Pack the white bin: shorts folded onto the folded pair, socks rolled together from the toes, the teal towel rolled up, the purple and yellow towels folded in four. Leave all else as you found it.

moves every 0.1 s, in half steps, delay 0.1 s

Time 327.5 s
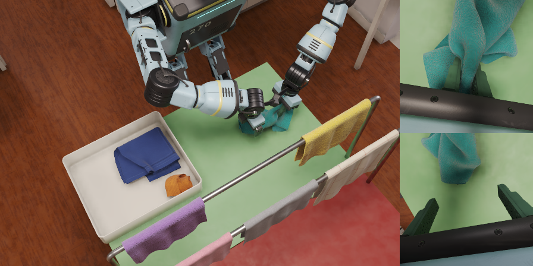C560 R529868467501598518552515416099e455787453 L557885488476596485448500585017e606787546

R477504492476498505503 L515502505511500481500e491508487
R482504496480498506500 L513502506509500484500e493508490
R487504499487498505500 L509502504507500490500e496508494
R494500499 L506498501503500493500
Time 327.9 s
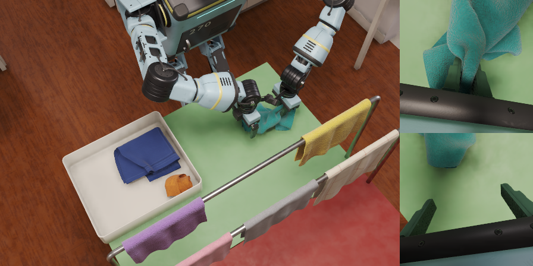C560 R524869466498600502553503415108e455782454 L561886489490599494448500585017e604789543

R498502499497500501500
hold
hold
hold
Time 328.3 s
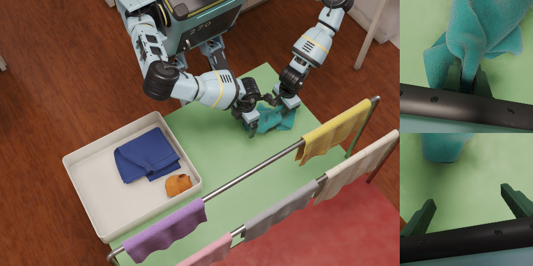C560 R523869466497600498553500415108e456780454 L561886489493600495448500585017e603789543

hold
hold
R502504510502504496500
R504510521503510493500
R506516531504514491500
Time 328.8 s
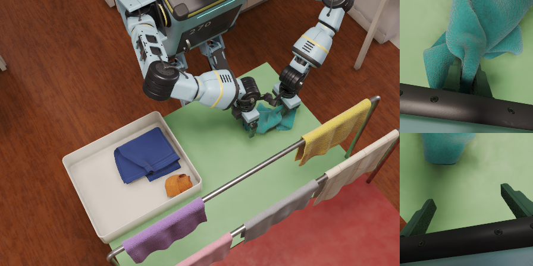C560 R524870467498600499551500414108e456781454 L561886489493600495448500585017e603789543

R510520537506518487500
R513522539505520485500e503510499
R513524534505520485500e504510500
R511526529507520485500
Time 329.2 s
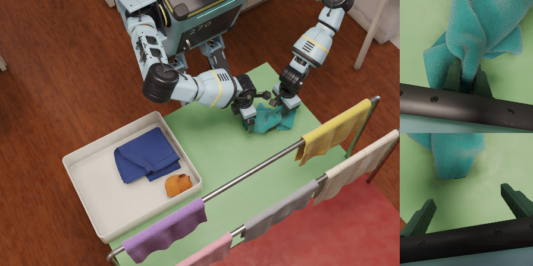C560 R526874475508600503538499408108e455783453 L561886489493600495448500585017e603789543

R513526525506518487500
R516528518504518486500
R518532514503516488500
R517538510501512492500
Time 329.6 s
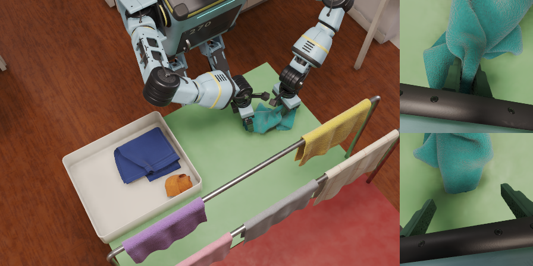C560 R529880480519598505525500403108e456787453 L561886489493600495448500585017e603789543

R516544509500508496500
R515546507502506496500e522528505
R514544504502506496500
R509536504
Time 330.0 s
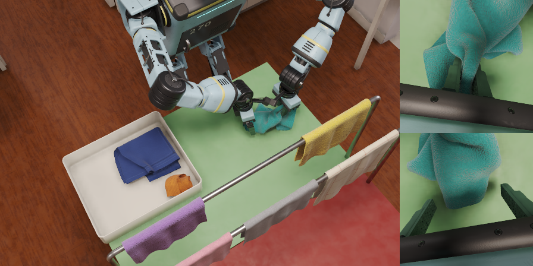C560 R533890482523597505519501402108e459793453 L561886489493600495448500585017e603789543

R504528502498502499500
R502514501
R502504501
hold
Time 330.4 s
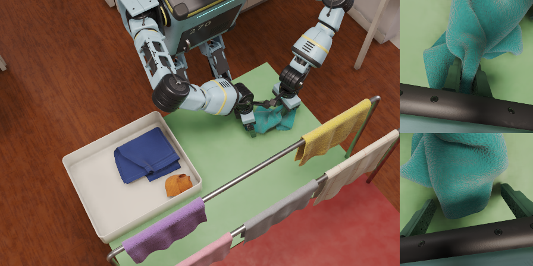C560 R534895483523597504517500401108e462798454 L561886489493600495448500585017e603788543

hold
R507498499501502498492
R514498498501502498482
R515500500
R513500501
